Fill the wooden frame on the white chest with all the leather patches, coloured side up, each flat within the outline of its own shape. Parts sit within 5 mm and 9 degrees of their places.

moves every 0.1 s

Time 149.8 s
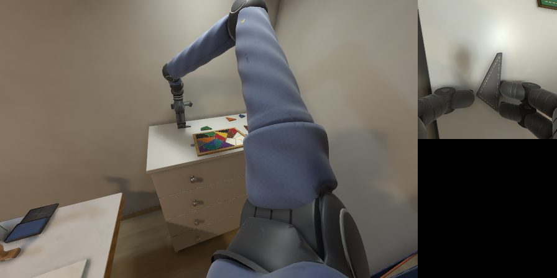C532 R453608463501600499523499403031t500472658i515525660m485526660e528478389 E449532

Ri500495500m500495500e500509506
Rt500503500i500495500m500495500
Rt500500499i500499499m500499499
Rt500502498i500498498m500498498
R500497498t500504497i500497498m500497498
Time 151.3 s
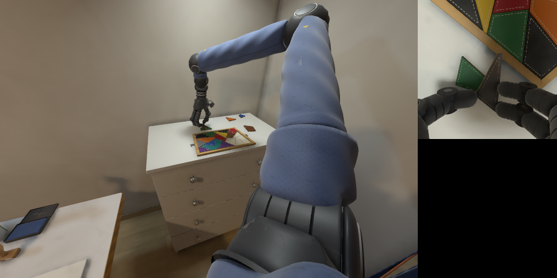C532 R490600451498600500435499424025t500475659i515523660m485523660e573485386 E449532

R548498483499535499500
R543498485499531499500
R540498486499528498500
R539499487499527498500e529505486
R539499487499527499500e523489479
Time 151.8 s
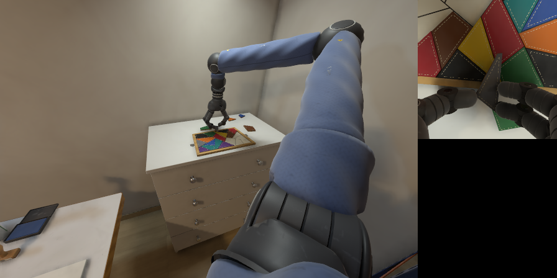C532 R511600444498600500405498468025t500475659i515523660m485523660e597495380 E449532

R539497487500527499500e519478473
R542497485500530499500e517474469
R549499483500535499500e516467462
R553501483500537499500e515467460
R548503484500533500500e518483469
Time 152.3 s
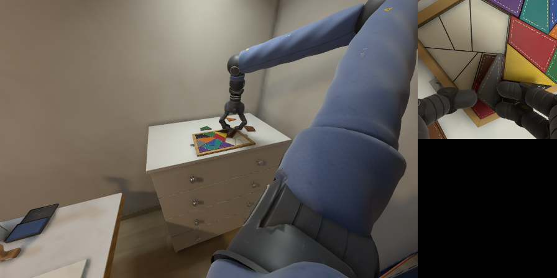C532 R536601437499600501404499528025t500475659i515523660m485523660e608479361 E449532

R535505488500525500500
R520505493500514500500
R509504496499506499500
R502500498500502499500
hold
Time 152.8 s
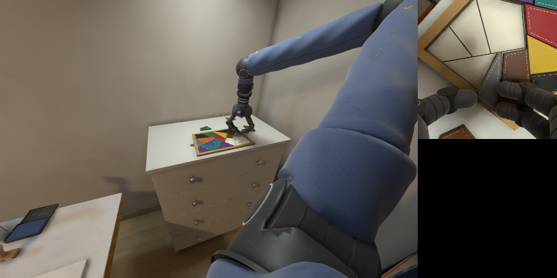C532 R543603435499600501411499545025t500475659i515523660m485523660e614480355 E449532

hold
hold
R500499499
R499500499500499500500
R498502499
R498503499500499500500
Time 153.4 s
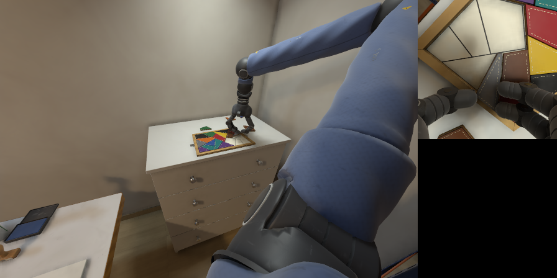C532 R543604435499600501411499545025t500475659i515523660m485523660e614480356 E449532

R499503498
R500502499
hold
R500499500
R500499501
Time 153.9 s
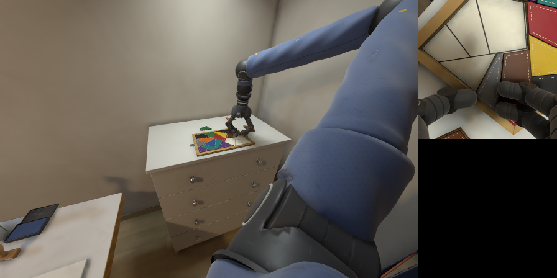C532 R543606435499600501410499544025t500475659i515523660m485523660e614481357 E449532

hold
R500498499
hold
R500498498
Rt500503498i500497499m500497499
Rt500501500i500499500m500499500
Rt500499500i500501500m500501500
Rt500497500i500503500m500503500
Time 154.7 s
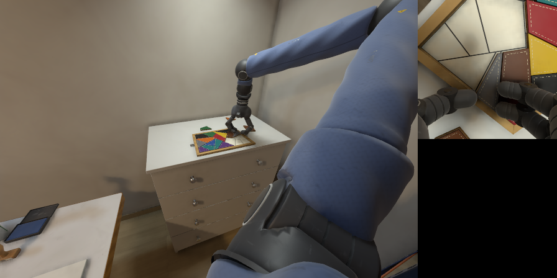C532 R543606436499600501410499544026t500475659i515523661m485523661e614481357 E449532

Rt500496500i500504500m500504500
Rt500492500i500509500m500509500
Rt500494500
hold
Rm500502499
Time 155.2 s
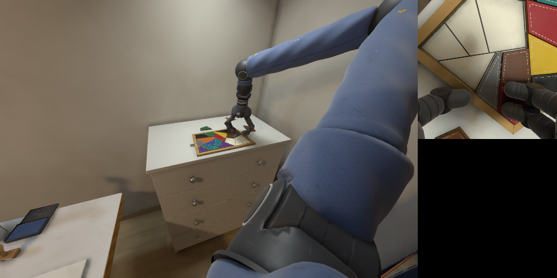C532 R543606435499600501410499544043t500467659i515532661m485532661e614481357 E449532

Ri500500499
R500497499
R500494499
R500489501500497500500
R499485509500490501500
R497485521500480500500
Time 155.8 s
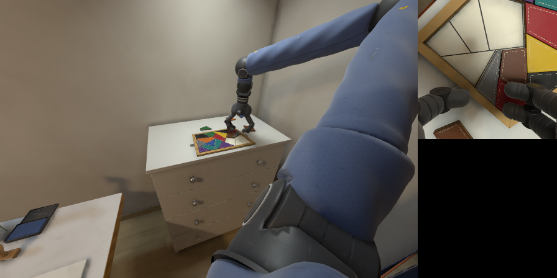C532 R543603436499600501409499541043t500466659i515531660m485532660e613479356 E449532

R497491534500468500500
R496496543500461500500e462491524
R496498546500459500500e458491525
R496498545501458500500e457492524
R497498544501458501500e456495524
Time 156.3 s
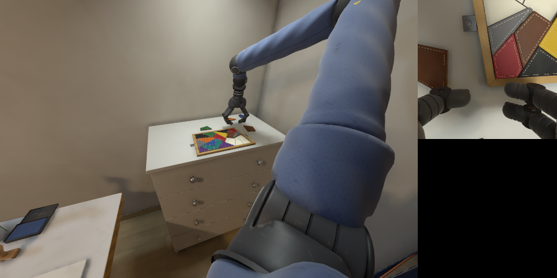C532 R541600457499600498402499479043t500466659i515531660m485532660e593473367 E449532

R497499543502459501500
R496502544502459500500
R496505544502459500500
R496508542501461500500
R497508536501466500500
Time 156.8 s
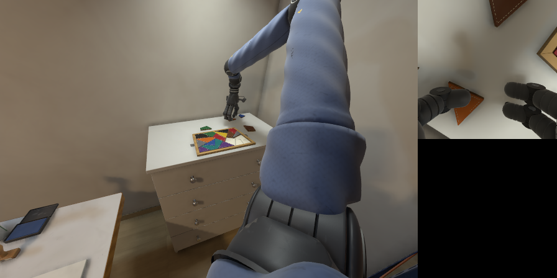C532 R539603483500600497449498414043t500466659i515531660m485532660e567473379 E449532

R498507528502473501500
R499504517502482501500
R500502507502491500500
R500500501501497500500
hold
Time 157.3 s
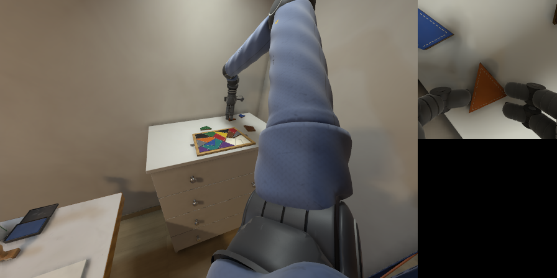C532 R539606492501600498476498403043t500466659i515531660m485532660e558476384 E449532

hold
R500500499
R501501499
R501502499
R500502499
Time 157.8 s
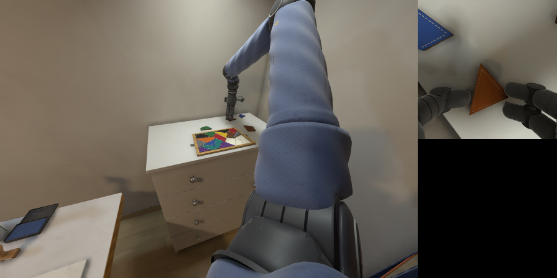C532 R539607492500600498476498403043t500466659i515531660m485532660e559476384 E449532

R500501498
R500499498
hold
hold
Rt500506499i500495500m500495500
hold
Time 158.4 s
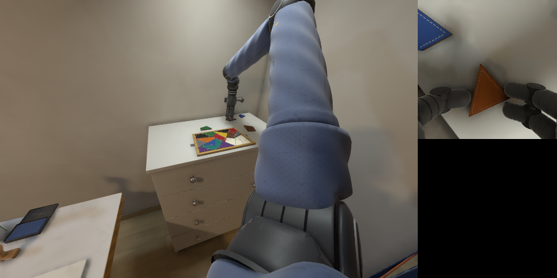C532 R539608492500600498476498403041t500467659i515531660m485531660e559477384 E449532

hold
Rt500498500i500499500m500499500
Rt500500499
Rt500502499i500498499m500498499
Rt500505499i500496499m500496499
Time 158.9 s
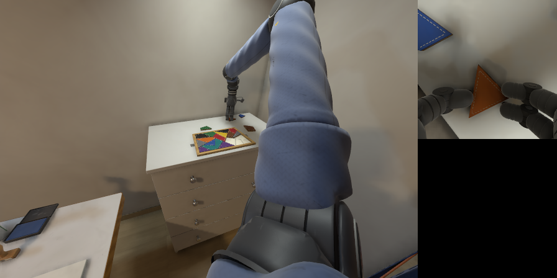C532 R539608492500600498476498403036t500470658i515528660m485528660e559477384 E449532

Rt500505499
R500495498m500496499
R500490498
R500485495500505500500i500495498
R501482488500513500500
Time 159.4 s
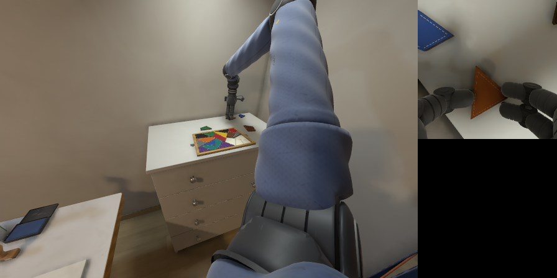C532 R539605492500600498473498404034t500471659i515527660m485528660e559475383 E449532

R503483478500526500500
R505485467500539500500
R505489461500547500500e545502485
R505494458500550500500e548508486
R505498459499550500500e547513488
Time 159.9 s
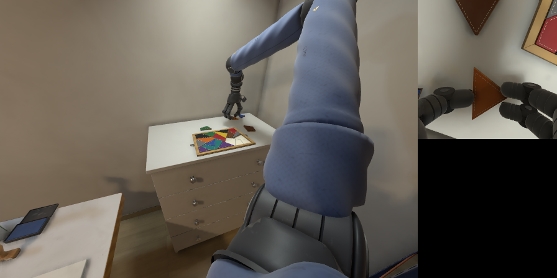C532 R540599476499600500417499444034t500471659i515527660m485527660e581473374 E449532

R504500461499549500500e544517489
R504499461499548500500e541518489
R504499462499547500500e538518489
R505499462499546500500e535517489
R505499462499546500500e532517489
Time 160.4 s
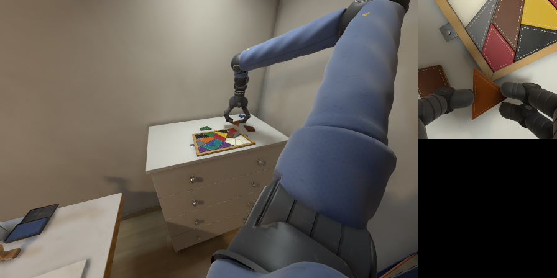C532 R542600456498600502404498527034t500471659i515527660m485527660e604481365 E449532

R504499463499545500500e529517489
R503499463499545500500e527516489
R504500464498544500500e524514489
R504500464499544500500e522513489
R504500464499543500500e520512488
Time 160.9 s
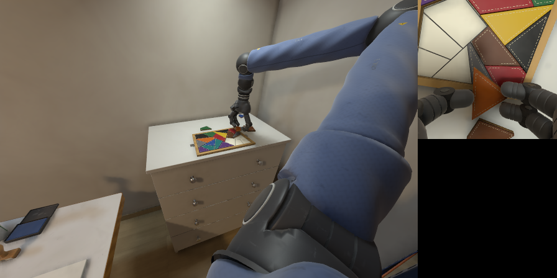C532 R544600438499600502454498589034t500471659i515527660m485527660e619488358 E449532

R503502467499540500500e513503488
R503505472499534500500e504491488
R502506479499525500500e501492491
R501505487499514500500e502500497
R501502494500507500500
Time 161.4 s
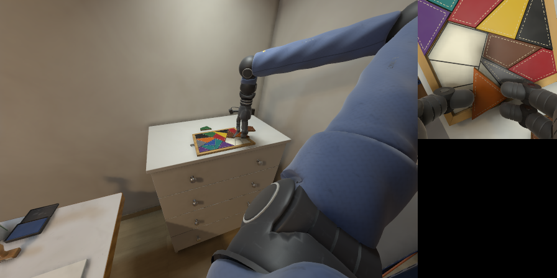C532 R545602425501600502506498600034t500471659i515527660m485527660e623486352 E449532

hold
hold
hold
R499499499500501500500
R498500499499508499500t500505497i500497499
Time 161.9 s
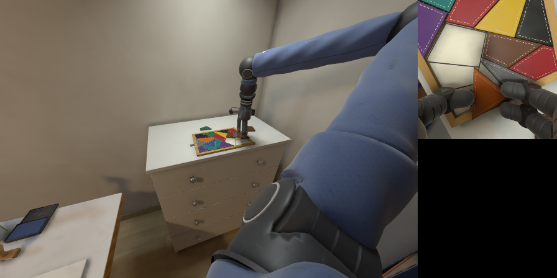C532 R545603425501600502510498599034t500471659i515527660m485527660e623486352 E449532

R497501500499515498500e490497509
R498503500499512499500e487489505
R499503498e490489501
R500502498500501500500e495495501
R500501499
